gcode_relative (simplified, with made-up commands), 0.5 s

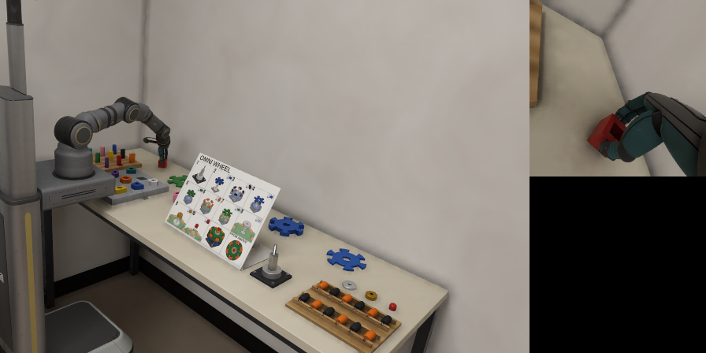R 647 232 838, 0 0 -100, 77 63 0, 33, tips 13 17 104, 18 62 105, 4 63 105. Base. Camera -736 -1536 1597, 74 59 -33, 65 -75 13

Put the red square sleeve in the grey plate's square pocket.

G91 G1 X-86.3 Y-12.9 Z46.9 A0.4 B0.0 C13.8 S17.7
M100 (index) 0.0 -1.0 0.0
